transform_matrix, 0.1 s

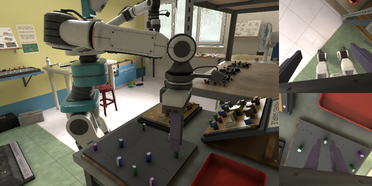R 326 -662 923, 0 0 -100, -55 -83 0, 23. L 439 39 1119, 0 0 -100, 0 -100 0, 128. Base. Camera 170 -1041 1217, 14 93 -34, 99 -16 -4
right matrix: 0.832 -0.555 -0.003 0.326 -0.555 -0.832 -0.001 -0.662 -0.002 0.002 -1.000 0.923; gripper: 0.023
left matrix: 1.000 0.000 0.002 0.439 0.000 -1.000 -0.001 0.039 0.002 0.001 -1.000 1.119; gripper: 0.128
base: 0.000 0.000 0.000

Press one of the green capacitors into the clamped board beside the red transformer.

right matrix: 0.831 -0.556 -0.004 0.327 -0.556 -0.831 -0.003 -0.663 -0.002 0.004 -1.000 0.913
